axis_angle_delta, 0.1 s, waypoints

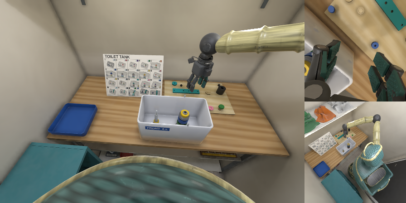R 702 -81 230, 0 0 -100, 64 -77 0, 67. Base. Camera 125 19 703, 63 17 -75, 26 -97 0

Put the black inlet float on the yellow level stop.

position: 3.8 -3.8 -1.1; rotation: 0.16 0.25 -0.95 0.1
base: 0.0 0.0 0.0
